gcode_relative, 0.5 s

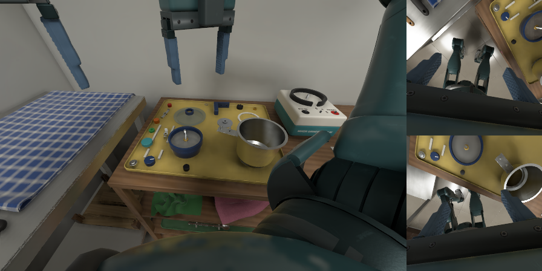R 351 -216 1079, 0 0 -100, -6 -100 0, 90. L 351 33 1108, 0 0 -100, 0 -100 0, 110. Base. Head -35 42. Camera 98 -48 1182, 61 -43 -67, -57 -82 0

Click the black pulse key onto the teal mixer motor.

T1 G91 G1 X9.0 Y35.5 Z-121.8 A0.3 B-0.3 C-9.6 S30.3
